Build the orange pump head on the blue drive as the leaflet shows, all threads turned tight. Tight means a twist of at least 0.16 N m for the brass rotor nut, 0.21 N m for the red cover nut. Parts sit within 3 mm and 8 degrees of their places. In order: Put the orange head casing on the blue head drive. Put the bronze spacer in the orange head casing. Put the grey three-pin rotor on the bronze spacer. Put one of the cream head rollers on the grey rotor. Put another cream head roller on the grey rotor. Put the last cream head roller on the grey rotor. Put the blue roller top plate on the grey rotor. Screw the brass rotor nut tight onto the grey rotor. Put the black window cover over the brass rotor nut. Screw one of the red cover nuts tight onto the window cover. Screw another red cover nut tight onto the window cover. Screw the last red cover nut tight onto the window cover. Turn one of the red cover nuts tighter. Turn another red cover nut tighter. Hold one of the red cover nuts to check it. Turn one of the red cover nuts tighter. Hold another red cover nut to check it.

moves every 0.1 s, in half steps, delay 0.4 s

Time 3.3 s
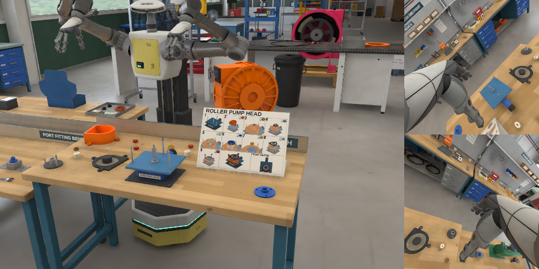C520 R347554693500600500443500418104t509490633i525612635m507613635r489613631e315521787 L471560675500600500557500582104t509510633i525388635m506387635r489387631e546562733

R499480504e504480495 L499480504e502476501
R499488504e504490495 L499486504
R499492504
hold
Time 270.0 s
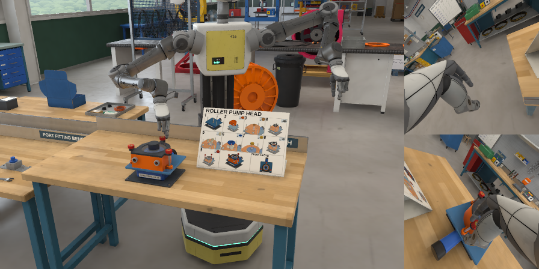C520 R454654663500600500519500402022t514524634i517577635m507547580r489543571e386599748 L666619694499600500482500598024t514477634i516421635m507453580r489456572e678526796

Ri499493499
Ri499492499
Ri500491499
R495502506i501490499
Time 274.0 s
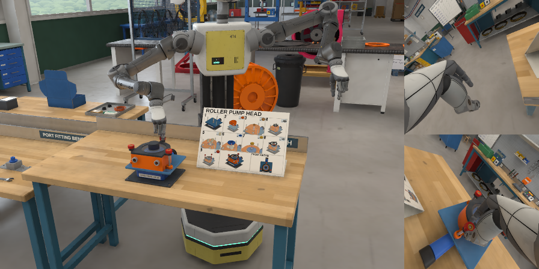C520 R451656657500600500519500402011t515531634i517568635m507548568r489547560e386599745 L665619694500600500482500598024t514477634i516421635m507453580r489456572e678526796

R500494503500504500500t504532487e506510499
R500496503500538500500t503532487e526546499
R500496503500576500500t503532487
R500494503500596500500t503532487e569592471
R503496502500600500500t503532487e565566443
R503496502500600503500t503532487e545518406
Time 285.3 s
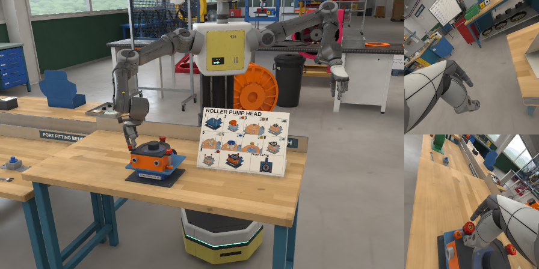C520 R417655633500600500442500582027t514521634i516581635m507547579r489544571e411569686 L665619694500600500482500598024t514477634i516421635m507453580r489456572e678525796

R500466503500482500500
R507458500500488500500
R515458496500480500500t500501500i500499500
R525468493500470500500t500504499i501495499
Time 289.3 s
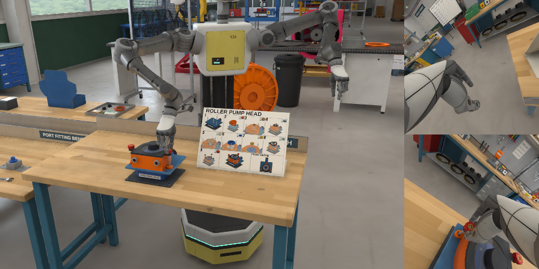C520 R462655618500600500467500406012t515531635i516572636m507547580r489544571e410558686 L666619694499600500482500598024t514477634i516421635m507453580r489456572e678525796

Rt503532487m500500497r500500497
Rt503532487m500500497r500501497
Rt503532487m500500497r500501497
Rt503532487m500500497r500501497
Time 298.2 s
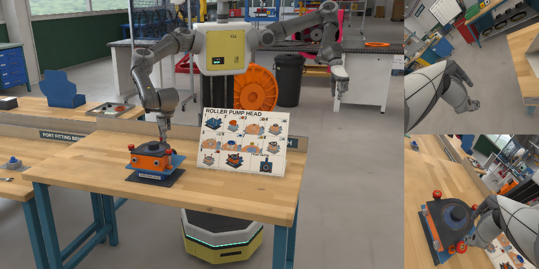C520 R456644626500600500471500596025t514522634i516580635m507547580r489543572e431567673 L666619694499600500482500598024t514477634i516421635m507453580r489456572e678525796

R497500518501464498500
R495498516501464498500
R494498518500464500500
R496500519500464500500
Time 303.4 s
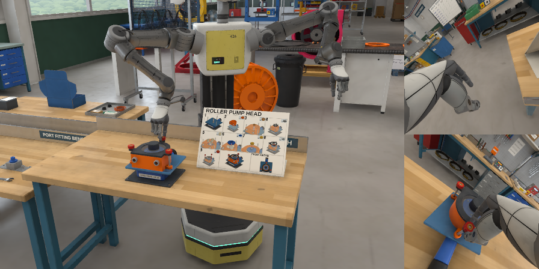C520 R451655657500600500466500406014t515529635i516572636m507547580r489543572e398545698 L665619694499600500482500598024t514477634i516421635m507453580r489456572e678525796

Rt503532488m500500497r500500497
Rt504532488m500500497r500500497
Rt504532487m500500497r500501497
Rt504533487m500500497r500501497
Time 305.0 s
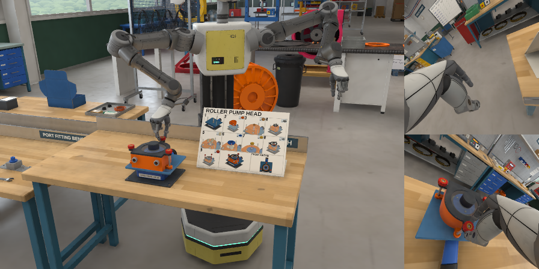C520 R450655658500600500433500426011t515531634i516569635m507548568r489547560e403550692 L665618694500600500482500598024t514477634i516421635m507453580r489456572e678525796

R504498498499550502500t504532487
Rt503532488
R499498502500504500500t503532488
Rt503532488
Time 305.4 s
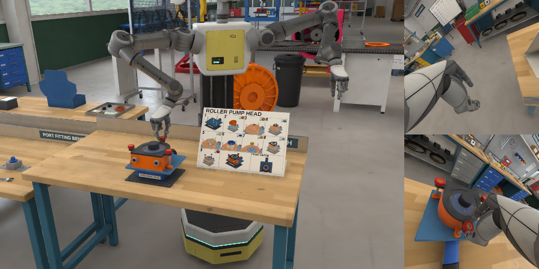C520 R450655658500600500424500435011t515531634i517569635m507548568r489547560e405551690 L665618694500600500482500598024t514477634i516421635m507453580r489456572e678526796

Rt503532487
Rt504532487
Rt504532487
Rt504532487
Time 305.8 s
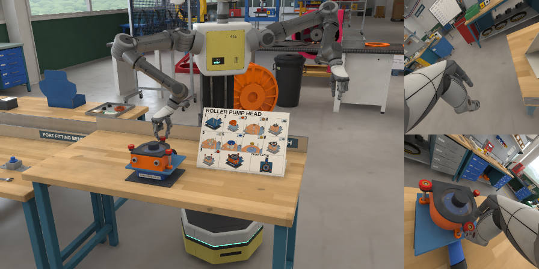C520 R451655657499600500412500453011t515531634i517569635m507548568r489547560e408553687 L665619694499600500482500598024t514477634i516421635m507453580r489456572e678525796

R500498503498516499500t501517495i502484495
R499498502498540499500t500500501i500499500
R499498502500556500500t500499500i500501500
R500498503502560501500
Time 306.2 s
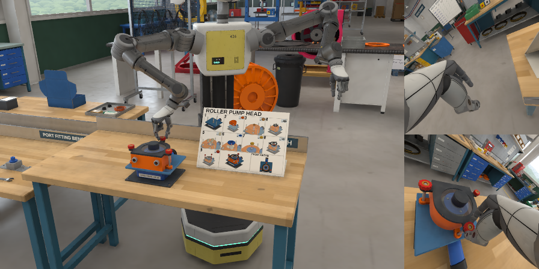C520 R451655657499600500412500453011t515531634i517569635m507548568r489547560e408553687 L666619694499600500482500598024t514477634i516421635m507453580r489456572e678525796

R500500503500546500500t500501499
R499500502500522500500t500500499i500500499
Rt499496499i500503499m500500501
Rt499492500i500508500m500499506r500498505
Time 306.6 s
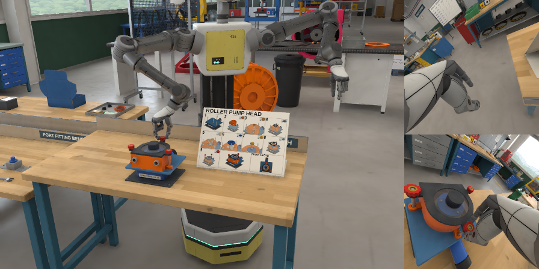C520 R451655657500600500403500476014t515529635i517570635m507548568r489547560e410556685 L665619694500600500482500598024t514477634i516421635m507453580r489456572e678525796

Rt498492500i499510500r500497507
Rt499496501i499505501m499500507r500497507
Rm499500506r500499505
Ri500499500m500500505r500500504
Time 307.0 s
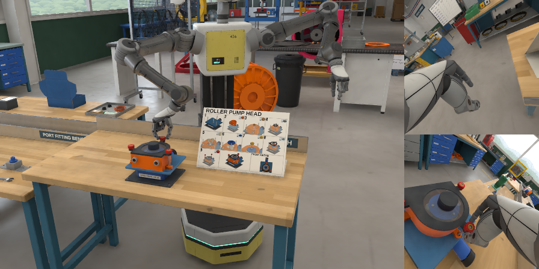C520 R451655657499600500400500498017t515527633i517573635m507548568r489547560e412558684 L665619694499600500482500598024t514477634i516421635m507453580r489456572e678525796

R499496502
R499482502m500500502
R496468502500498500500
R486456495500490500500
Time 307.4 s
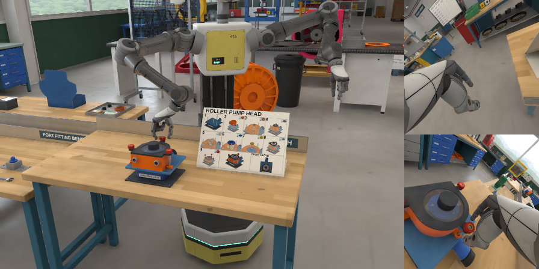C520 R451655657499600500400500497028t514520634i516581636m507547577r489543569e412558684 L666619694499600500482500598024t514477634i516421635m507453580r489456572e678525796

R475452484500482500500t500501500i500499500
R459464472500474500500t500505499i500497500m500500499
R441480461500468500500t500501500i500499500m500501500
R433488456500466500500m500500501
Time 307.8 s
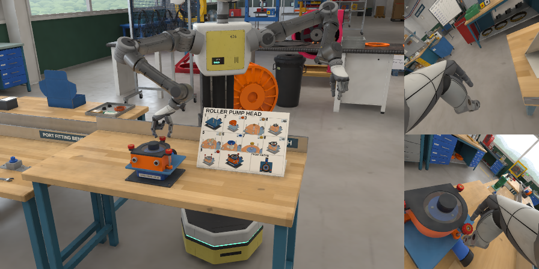C520 R451652657500600500400500497027t514521634i516581635m507547580r489544571e411556685 L666619694499600500482500598024t514477634i516421635m507453580r489456572e678525796

R432494457498466499500m500500501e467472538
R435498457498466499500e472476534
R435502457498466499500
R435510457499466502500
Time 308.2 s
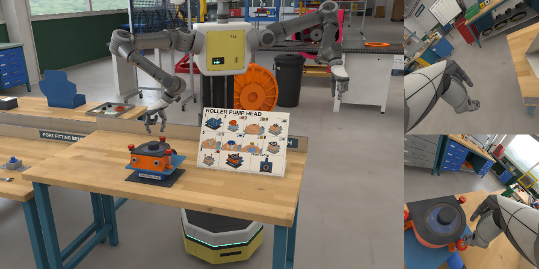C520 R442644651500600500402500478024t514523634i516579635m507547580r489544571e404548691 L666619694499600500482500598024t514477634i516421635m507453580r489456572e678525796

R438518459499466502500
R453530470498472499500
R469542482498480499500
R486544492497490500500
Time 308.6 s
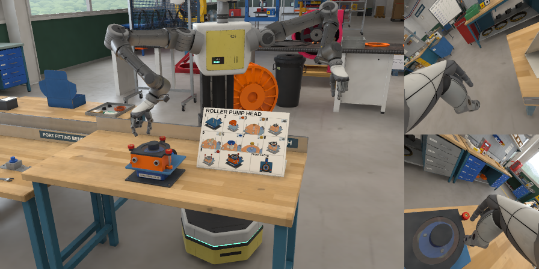C520 R428644641500600501411500454025t514522634i516580635m507547581r489544571e397543699 L665619694499600500482500598024t514477634i516421635m507453580r489456572e678525796

R498536499
R500518503498500499500
hold
hold
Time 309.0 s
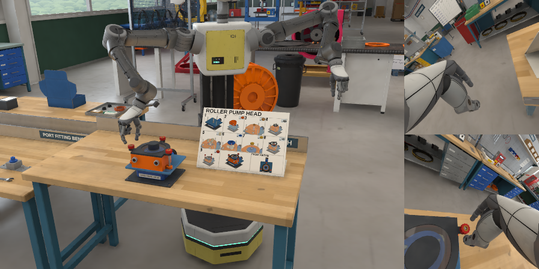C520 R417650634500600501423500436025t514522634i516580635m507547581r489544571e395544702 L665619694500600500482500598024t514477634i516421635m507453580r489456572e678525796

Rt501503500i500499500
R500500503t501506500i500495500
Rt502509500i500492500
Rt502510500i500490500
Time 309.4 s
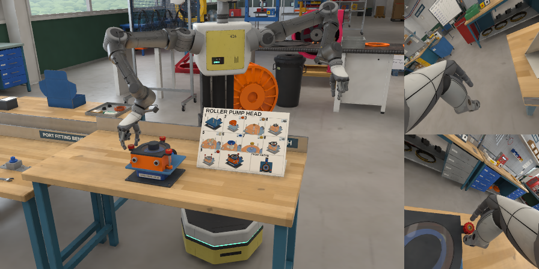C520 R417655633500600500424500435025t514522634i516580635m507547581r489544571e395547701 L665619694499600500482500598024t514477634i516421635m507453580r489456572e678525796

Rt502511500i500489500
Rt500501499i500494500
Rt501512496i502489496m500500498r500500499
Rt502525491i504478491m500500496r500500497
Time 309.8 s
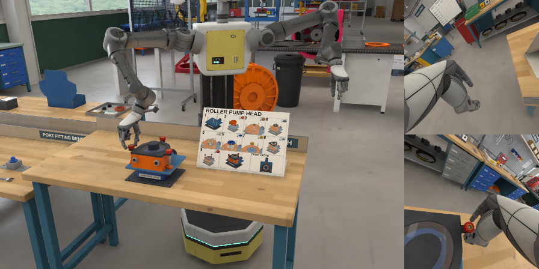C520 R417655633500600500424500435017t515528634i517575635m507547581r489544571e395547701 L665619694500600500482500598024t514477634i516421635m507453580r489456572e678525796

Rt504534486i505470486
Rt504533486i505471487m500500497r500500497
Rt504534487i504470487m500500497r500500497
Rt504534487m500500497r500500497
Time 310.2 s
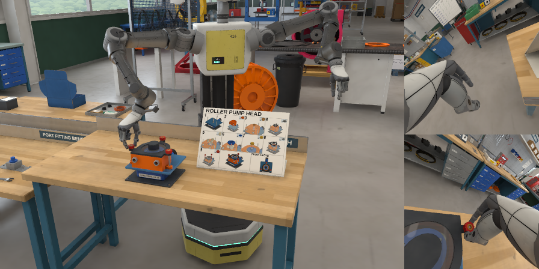C520 R417655634500600500424500435012t515530634i517569636m507547580r489544571e395547701 L665619694499600500482500598024t514477634i516421635m507453580r489456572e678525796

Rt504534486m500500497r500500497
Rt504534486m500500497r500501497
Rt504534486m500500497r500501497
Rt504534486m500500497r500501497
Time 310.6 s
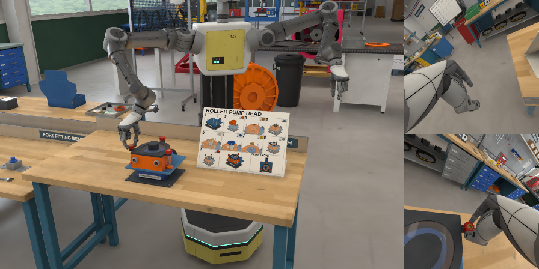C520 R417656634500600500424500435010t515531634i516568635m507547575r489544567e396547701 L665619694500600500482500598024t514477634i516421635m507453580r489456572e678525796

Rt504534486m500500497r500501498
R500496500t504534486m500501498
Rt504534486m500501498r500502499
Rt504534486
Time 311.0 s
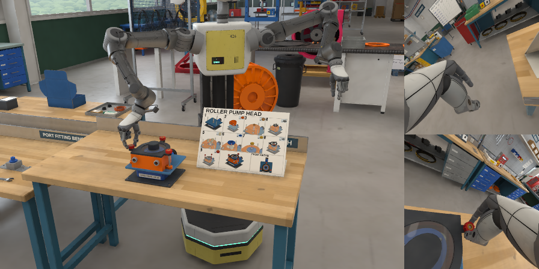C520 R417655634500600500424500435010t515531634i516568635m507547571r489544563e395547701 L665619694500600500482500598024t514477634i516421635m507453580r489456572e678525796

Rt504534486
Rt504534486
Rt504534486
R500496500500524500500t504534486
R500496500500566500500t504534486
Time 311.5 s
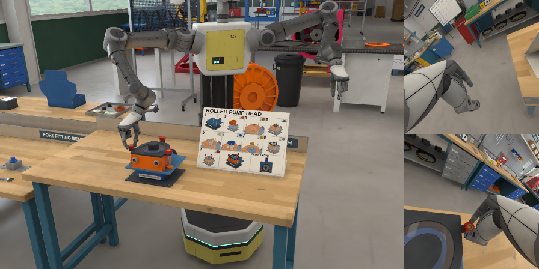C520 R417655634500600500424500435011t515531634i516568635m507548568r489547560e396547701 L665619694500600500482500598024t514477634i516421635m507453580r489456572e678525796

R502496501500572500500t504534486
R503496500499538502500t504534486
R500496500499512502500t504534486
Rt504534487
Rt503534487
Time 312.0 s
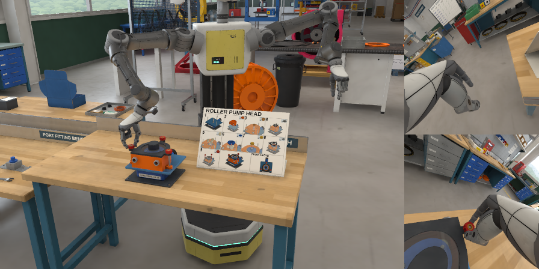C520 R417655634500600500408500460011t515531634i516569635m507548568r489547560e398549698 L665619694500600500482500598024t514477634i516421635m507453580r489456572e678525796

R500496500t503534486
Rt503534486
R500496500500522500500t503534486e516504482
R500496500500558500500t503534486
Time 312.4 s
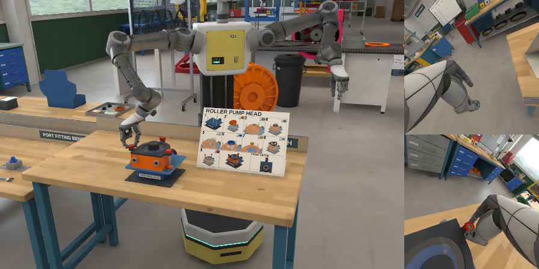C520 R417655634500600500405500470011t515531634i516568635m507548568r489547560e400551695 L665619694500600500482500598024t514477634i516421635m507453580r489456572e678525796

R501496498500562500500t503534486
R501496498500534500500t503534486
R500496500t503534487
Rt503534487
Rt503534487
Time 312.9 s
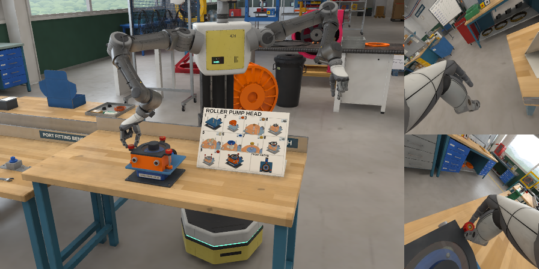C520 R417655634500600500401500489011t515531634i516568635m507548568r489547560e403552692 L665618694500600500482500598024t514477634i516421635m507453580r489456572e678525796

Rt503534486
Rt503534486
R500496500500522500500t503534486
R500496500500560500500t503534486
